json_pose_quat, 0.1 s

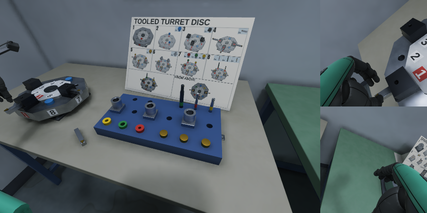R 372 -401 307, 0 1 -100, 90 -43 0, 96, tips 15 -12 123, 21 106 124, 4 106 125, -13 107 122, -28 104 102. L 370 718 104, -1 3 -100, -2 -100 -3, 24, tips 15 -27 124, 24 -67 126, 7 -67 125, -10 -39 65, -22 -39 59. Base. Head 17 32. Camera 154 26 383, 72 25 -65, 29 -96 -5
{"right": {"position": [0.372, -0.401, 0.307], "rotation": [0.003, -0.844, -0.536, -0.002], "gripper": 0.096, "thumb": [0.015, -0.012, 0.123], "index": [0.021, 0.106, 0.124], "middle": [0.004, 0.106, 0.125], "ring": [-0.013, 0.107, 0.122], "little": [-0.028, 0.104, 0.102]}, "left": {"position": [0.370, 0.718, 0.104], "rotation": [0.013, -1.000, 0.009, 0.003], "gripper": 0.024, "thumb": [0.015, -0.027, 0.124], "index": [0.024, -0.067, 0.126], "middle": [0.007, -0.067, 0.125], "ring": [-0.010, -0.039, 0.065], "little": [-0.022, -0.039, 0.059]}, "base": [0.000, 0.000, 0.000], "head": [0.300, 0.555]}

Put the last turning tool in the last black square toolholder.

{"right": {"rotation": [0.003, -0.844, -0.536, -0.001]}, "left": {"position": [0.370, 0.718, 0.113], "rotation": [0.013, -1.000, 0.008, 0.005], "thumb": [0.014, -0.027, 0.124], "middle": [0.007, -0.066, 0.125], "ring": [-0.010, -0.040, 0.065], "little": [-0.021, -0.039, 0.059]}}
